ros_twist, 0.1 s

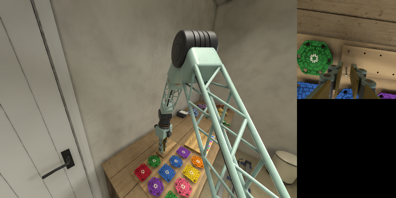R 719 90 82, 0 0 -100, 70 -72 0, 20. Base. Camera 73 210 776, 94 0 -34, 0 -100 0

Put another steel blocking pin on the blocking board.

twist: {linear: {x: 0.000, y: 0.000, z: 0.000}, angular: {x: 0.00, y: 0.00, z: 0.00}}
gripper: {position: 0.000}
cmd_vel: {linear: {x: 0.000, y: 0.000}, angular: {z: 0.00}}
